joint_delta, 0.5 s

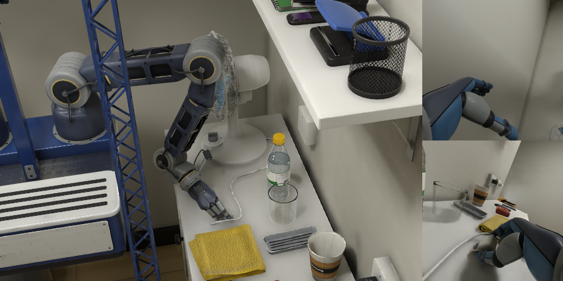R joints 105 74 -5 133 29 -81 55, -16 -491 28, -15 -55 -82, -96 -13 27, 18, tips 12 17 105, 13 60 106, 5 37 55, -8 35 48. L joints 41 22 18 136 88 91 -91, 543 65 451, -19 -97 -15, -89 24 -40, 81, tips 13 10 103, 18 -89 104, 3 -89 105, -11 -90 102. Torso joints 643. Camera -1268 -312 1255, 79 -10 -61, -16 -98 -6

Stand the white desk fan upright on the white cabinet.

R500501500499500500500512t501493500i500510500m500499508r500499507
